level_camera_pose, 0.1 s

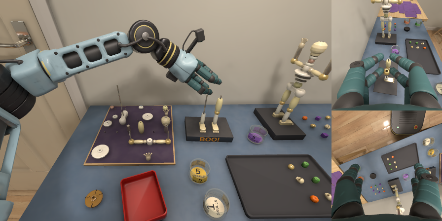R 375 104 127, 0 100 0, -94 0 34, 112, tips 19 -66 131, 19 66 131, -19 66 131, -19 -66 131. L 128 215 407, 82 56 8, 9 0 -100, 11, tips 19 13 131, 19 -14 131, -19 -14 131, -19 14 131. Base. Head 20 37. Camera 402, 0 61 79, 100 0 0
R594526282500600500406500534112t500500500i500500500m500500500r500500500 L532554352582556508509500400011t500500500i500500500m500500500r500500500 B500500500 E500500

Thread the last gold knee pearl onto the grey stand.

L533554352583556508510500400011m500506498r500494497
